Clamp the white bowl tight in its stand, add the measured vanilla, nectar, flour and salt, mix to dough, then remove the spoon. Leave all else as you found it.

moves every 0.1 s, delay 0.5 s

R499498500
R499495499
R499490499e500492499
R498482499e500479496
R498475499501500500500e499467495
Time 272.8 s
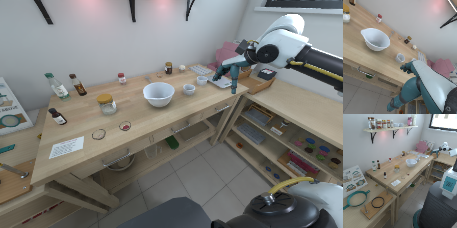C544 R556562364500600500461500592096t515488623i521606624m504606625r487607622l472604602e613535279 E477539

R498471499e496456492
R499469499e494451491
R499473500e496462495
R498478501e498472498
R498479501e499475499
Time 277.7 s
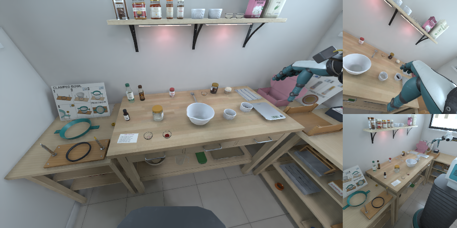C542 R607555354497596527507474596096t515488623i521606624m504606625r487607622l472604602e620526238 E500541

R502474513519500504500
R499474512519499504500
R498474509519498505500
R496476507519497504500
R494477505519496504500
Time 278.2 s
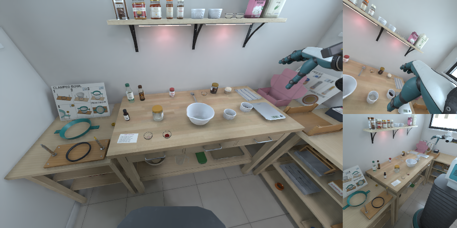C542 R610544363492584553512448584096t515488623i521606624m504606625r487607622l472604602e623537240 E500541

R491478503518495504500
R488480500518494503500
R485484498517493502500e497535511
R482487497516492502500e497535511
R480491496514491501500
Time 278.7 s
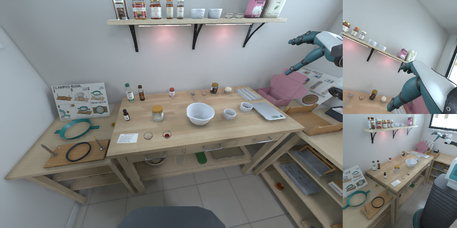C542 R609531369484561577515424563096t515488623i521606624m504606625r487607622l472604602e625550242 E500541

R478496495513490500500
R475500494512489499500
R472505494510489498500
R470510495507489497500e489530512
R468515496505489497500e488530513
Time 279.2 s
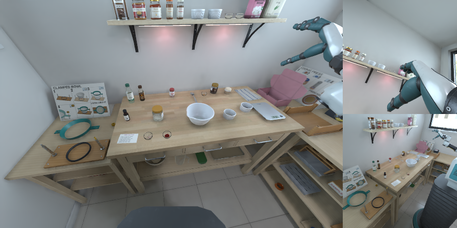C542 R602523368472536589513410541096t515488623i521606624m504606625r487607622l472604602e624565247 E500541

R466520498502489495500
R466523499501489494500
R466527502499490493500
R467530504497492493500
R468532506496493492500
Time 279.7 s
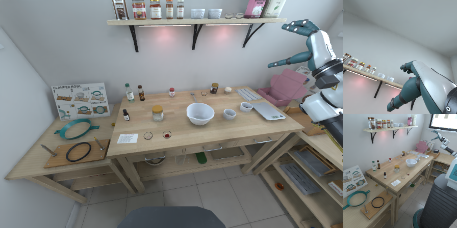C542 R589525365456521587505404526096t515488623i521606624m504606625r487607622l472604602e620581252 E500541

R471534508494495492500
R473535510493496491500
R475536511492498491500
R477537513491499491500
R479537514491500491500
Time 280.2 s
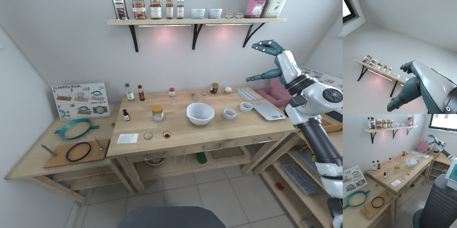C542 R572539365445527579490404526096t515488623i521606624m504606625r487607622l472604602e612594259 E500541

R482536514490501492500
R485536514490502492500
R487536514490503492500
R488535514490504492500
R490533514489505493500
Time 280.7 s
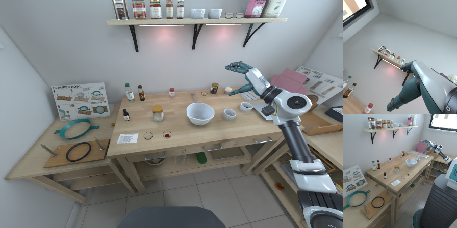C542 R560559371447545571475411538096t515488623i521606624m504606625r487607622l472604602e603604266 E500541

R492531513490505493500
R493530512490505494500
R494529511490506494500
R495527510491506495500
R496524508491506495500
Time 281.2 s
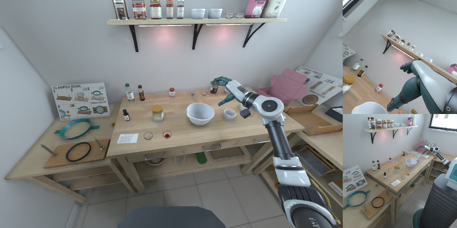C542 R554579378457564564466423554096t515488623i521606624m504606625r487607622l472604602e595609271 E500541

R496522507492505496500
R497520507493505496500
R498519506493505496500
R498516505493505496500
R498514504494505497500
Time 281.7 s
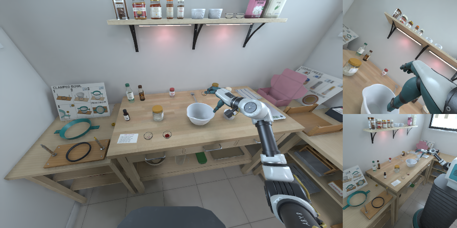C542 R552596384470578555465437570096t515488623i521606624m504606625r487607622l472604602e588613275 E500541

R498512503495504498500
R499510502496504498500
R499508502497503498500
R499506501498503498500
R499504501498502499500
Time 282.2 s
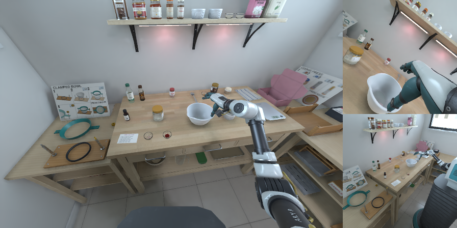C542 R551607388481586546468450580096t515488623i521606624m504606625r487607622l472604602e582614278 E500541

hold
R499500500
hold
hold
hold
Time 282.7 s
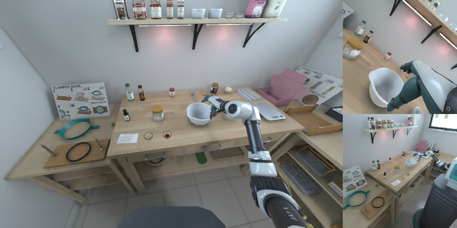C542 R552612389486590542472456585096t515488623i521606624m504606625r487607622l472604602e579615280 E500541

hold
hold
R498496498
R498496497
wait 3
R500507498t500505501i500495501m500495500r500495500l500497502
R501518497500501499500
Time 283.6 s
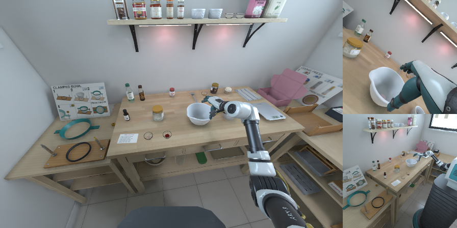C542 R552613389486590541472456585096t515488623i521606624m504606625r487607622l472604602e579615280 E500541

R502531497t500505501i500493501m500495500r500495500l500497502
R501537499t500506500i500494500m500495500r500495500l500496502
R500536501t500506500m500495500r500495500
R499532503t500505500i500496500m500495500r500495500l500497501
R498527504t500505500i500495500m500495500r500495500
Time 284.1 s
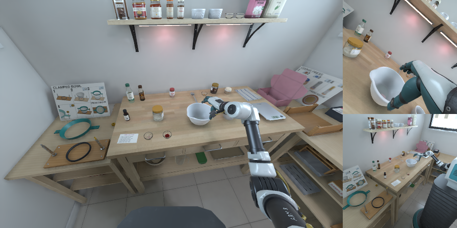C542 R552615389486590541472456585096t515491624i521602625m504604625r488604622l472603603e579616280 E500541

R497523504t500506500i500495500m500495500r500495500
R497516503t500505500i500496500m500495500r500495500l501490503
R498510501t500505500i500495500m500495500r500495500l501485503
R499504500t500505500i500495500m500495500r500495500
Rt500505500i500495500m500495500r500495500l500492501
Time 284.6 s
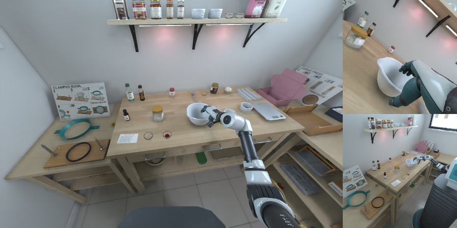C542 R552632390487590541472457586080t515499624i521594625m504596625r488596622l472597606e576621275 E500541

Rt500505500i500495500m500495500r500495500l500493501
Rt500504500i500495500m500495500r500495500l500494500
Rt500505500i500495500m500495500r500495500l500496500
Rt500504500i500495500m500495500r500495500l500496500
Rt500504500i500495500m500495500r500495500l500495500
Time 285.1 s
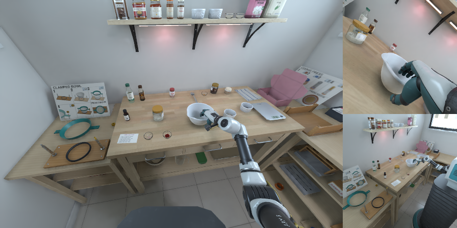C542 R552639391487590541472457586064t515508624i521586625m504588625r488588622l473582609e573622274 E500541

Rt500504500i500495500m500495500r500495500
Rt500504500i500495500m500495500r500495500l500495500
Rt500504500i500495500m500495500r500495500l500495500
Rt500504500i500495500m500495500r500495500l500495500
Rt500504500i500495500m500495500r500495500l500495500
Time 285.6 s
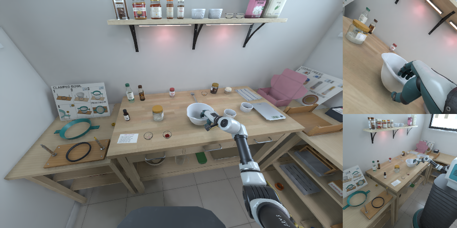C542 R552639391487590541472457586049t515514624i521578625m504580625r488580622l473574609e573622274 E500541

Rt500504500i500495500m500495500r500495500l500495500
Rt500505500i500495500m500495500r500495500l500495500
Rt500505500i500495500m500495500r500495500l500495500
Rt500505500i500494500m500495500r500495500l500495500
Rt500505500i500494500m500495500r500495500l500495500
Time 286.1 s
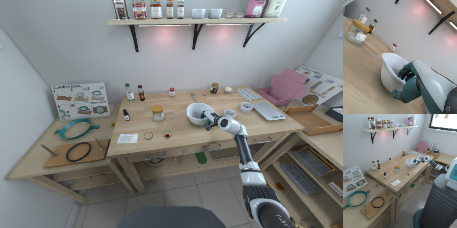C542 R552639391487590541472457586035t515520624i521570625m504572625r488572622l472566609e573622274 E500541

Rt500505500i500494500m500495500r500495500l500495500
Rt500505500i500494500m500495500r500495500l500496500
Rt500505500i500494500m500495500r500495500
Rt499500500i500494500m500495500r500495500
Rm500495500r500495500
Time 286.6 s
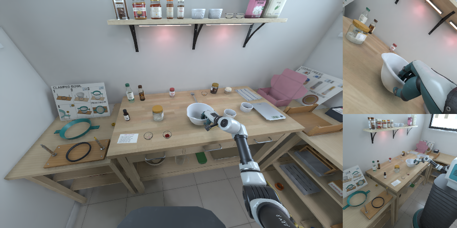C542 R552639391487590541472457586020t515527624i521561626m504564625r488563622l472558609e573622274 E500541

Rm500495500r500495500
Rt500508498i500495498m500499499
Rt502519495i499489496m500497498r500494500l501499500
Rt503525491i499487494m500496497l501498499
Rt503526489i498484493m500495497
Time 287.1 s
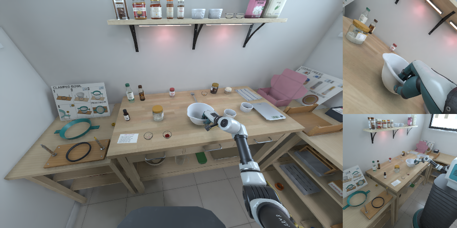C542 R552639391487590541472457586007t515532625i521553626m504556626r488556622l472554609e573622274 E500541

Rt503527488i498482492r501495498
Rt502528488r501495497
Rt501528487i496481491r501495497l499499500
Rt502529487m500498499
R499496499t503530486
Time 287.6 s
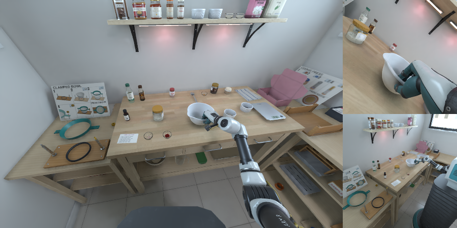C542 R552640391487590541472457586000t516535624i522550626m504550623r487549622l473553609e573622274 E500541

Rl500498500
Rt502531485i497481490
Rt502532485i497480490
Rt502532484i497479489m501497499l500498499
Rt502533484i497478489l500497499
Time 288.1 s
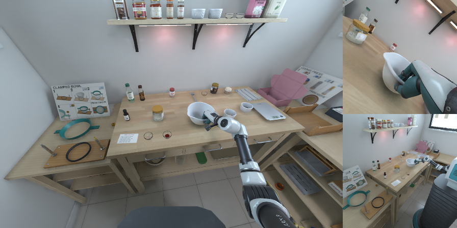C542 R552640391487590541472457586000t516535624i521549625m504549622r488548622l472553609e573622274 E500541

R499492499t502533483
R499482499t502534483i497477488m500497498
R497469495500499500500t502534482i498476487
R496459489500498500500t502536481i497475487m500496498
R493454479501496500500
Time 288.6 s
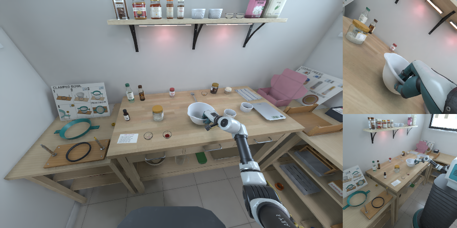C542 R552639391487590541472457586000t516536624i521550626m505548622r488547621l473551609e573622275 E500541

R490454469501493500500
R488457463500491500500
R488460463500491500500
R489465467500492500500
R490472473500494500500
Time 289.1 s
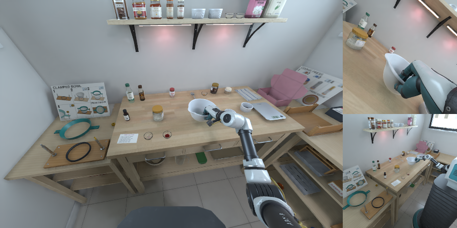C542 R551627388486590541471457585000t516536624i521550626m505548622r488547621l472550609e576620275 E500541

R492479480500495501500
R495485487
R497491493500498500500
R498495497
hold
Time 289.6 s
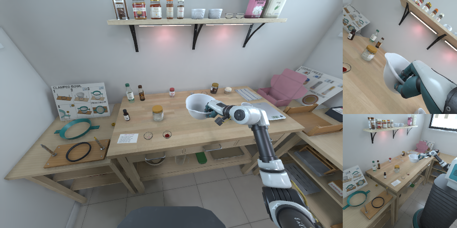C542 R546608372481590539459457581000t516536624i521550626m505548622r488547621l472550609e586616272 E500541

hold
hold
Rl501498499
R499499499
Rt501535481
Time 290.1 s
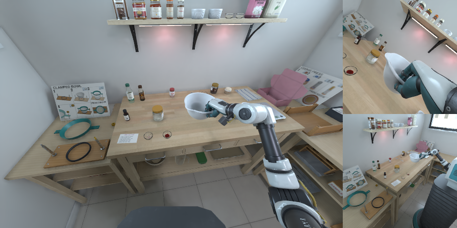C542 R545603367480590538456457579000t516536624i521550626m505548622r488547621l472550609e590614271 E500541

hold
hold
hold
B502505506
B506513516
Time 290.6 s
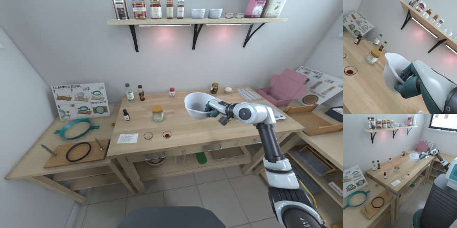C542 R545603367480590538456457579000t516536624i521550626m505548622r488547621l473550609e590614271 E500541

R496498500501500500500 B511522527
B516531538
B519540548
Rt500535482i497474486l501499500 B521547557
B524552564
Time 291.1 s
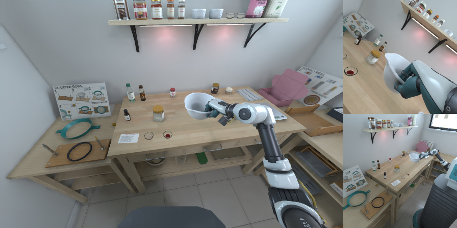C542 R544603367479590538456457579000t516536623i521551626m505548622r488547621l473550609e589614271 E500541

B525556569
B526560573
B527561574
B528563576
B527561574
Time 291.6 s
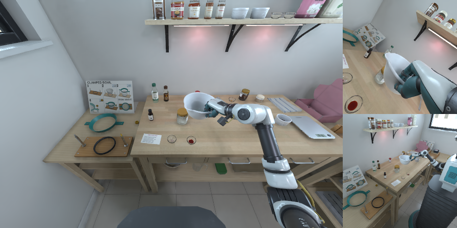C542 R543603367479590538456457579000t516536624i521550626m505548622r488547621l473550609e592614267 E500541

B525558571
B523553565
B522549559
Rm500496497l499499499 B519542551
B516534542
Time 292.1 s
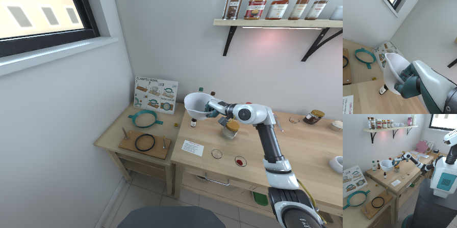C542 R544603367479590538456457579000t516536624i521550626m505548622r488547621l473550609e594614266 E500541

B512525532
B509517521
B504508510
hold
hold
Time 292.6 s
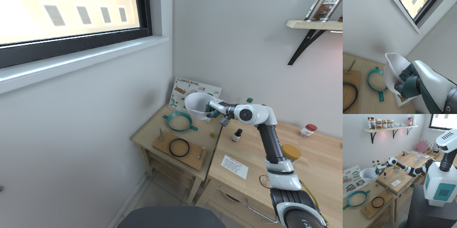C542 R545603366480590538456457579000t516536624i521550626m505548622r488547621l473550609e594614267 E500541

hold
hold
hold
hold
hold
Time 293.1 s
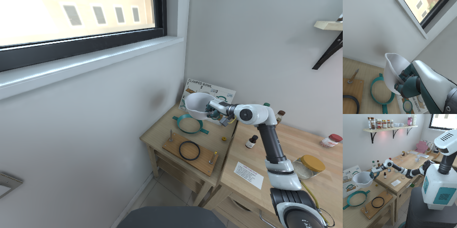C542 R545603366479590538456457579000t516536624i521550626m505548622r488547621l473550609e591614270 E500541

Rt499534482m500496498l500499500
hold
hold
R497505495501499500500
R494513489501498500500
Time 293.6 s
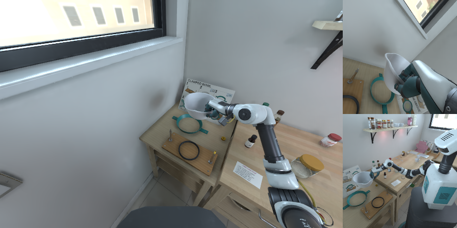C542 R545603367479590538456457579000t516536624i521550626m505548622r488547621l473550609e590614271 E500541

R492524482500496500500
R491531477500495500500
R490537474500494500500
R489540472501494500500
R488541472501494500500
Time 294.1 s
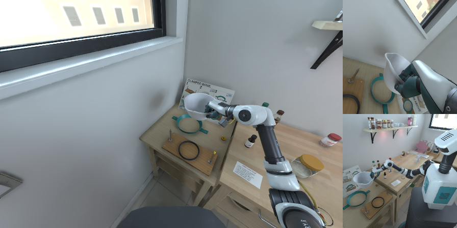C542 R544605366479590538456456578000t515536624i521550626m505548622r488547621l473551609e590614270 E500541

R488541472500494501500
R489537475500494501500
R491532478500495500500
R493526482500496500500
R494520486500496500500
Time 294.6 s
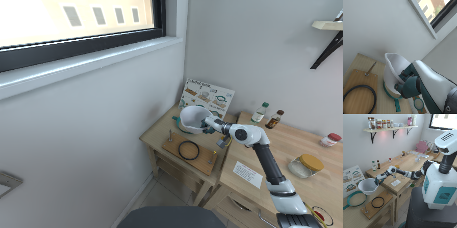C542 R540623354476590536449457574000t515536623i521550626m505548622r488547621l473551609e591620255 E500541

R496513491
R497507494
R498503497
hold
hold
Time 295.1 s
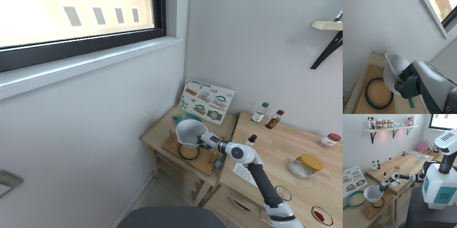C542 R536641343472590533443457569000t515536623i521550626m505548622r488547621l473551609e588625241 E500541

hold
hold
hold
hold
R498498501
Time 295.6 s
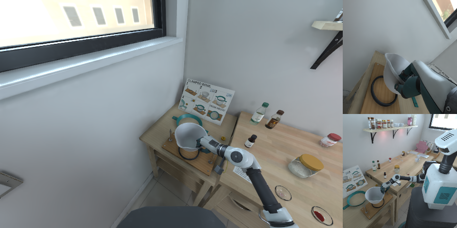C542 R535644341472590533442457569000t515536624i521550626m505548622r488547621l473551609e586627237 E500541

hold
Rt499534483i497473485l499499500
hold
hold
R500505496
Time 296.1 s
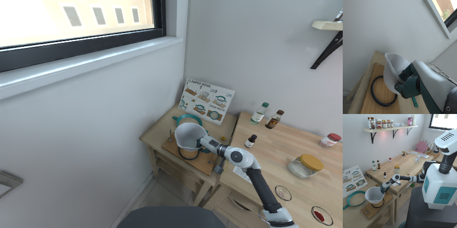C542 R535644341472590533441457569000t515536624i521550626m505548622r488547621l473551609e586627237 E500541

R500512492499500501500l500498499
R500517490
R500518491499500501500
R499516493
R499513496
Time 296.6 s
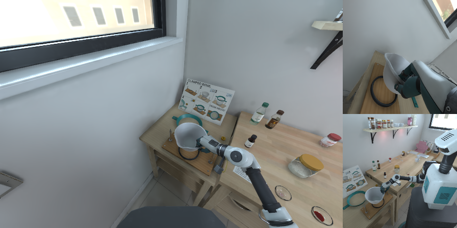C542 R535644341472590533442457569000t515536624i521550625m505548622r488547621l472551609e586627238 E500541

R499509499
R499506500
hold
R499500500
hold
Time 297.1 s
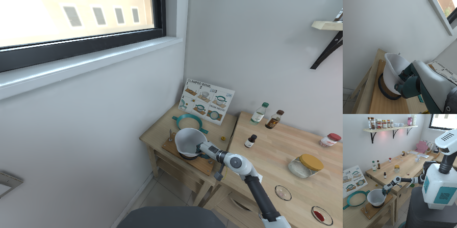C542 R535653337471590531442457569000t515536624i521550625m505548622r488547621l473550609e584628233 E500541

hold
hold
R498499500500500500500t498519493i498486494m500498499r500498499l500499500
Rt500501500i500499500m500499500r500499500l500499500
Rt500498500i502502500m500502500r500502500l500502500
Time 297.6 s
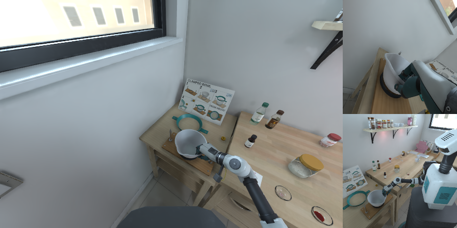C542 R536656337471590531442457569000t515536624i521550625m505548622r488547621l473550609e582629232 E500541

Rt501496500i502504501m500504500r500505500l500503500
Rt500491499i501516500m500513501r499516500l499515501
Rt500479499i500525498m500523502r499526501l500527500
Rt500485500i500518499m500518502r501519500l500525499
Ri500512500m500514502r501511500l501513499
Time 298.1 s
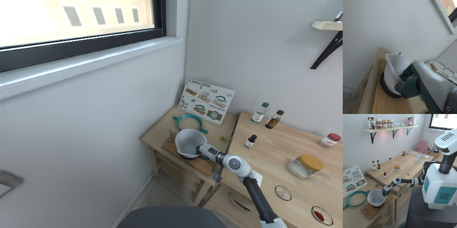C542 R535656337471590531442457569001t515534624i519551626m504549623r488547621l473550609e582629232 E500541

Rt500499501m500507501r501507500l500504500
Ri500502500r500505500
Rm500502500
hold
hold
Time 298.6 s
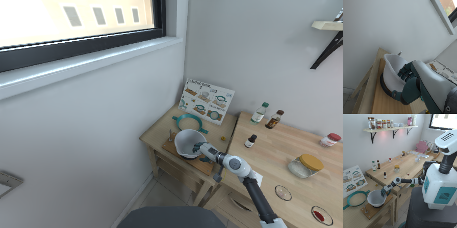C542 R535656337471590531442457569041t515516624i521574625m504571625r488572622l472578609e582629232 E500541

hold
hold
hold
hold
hold
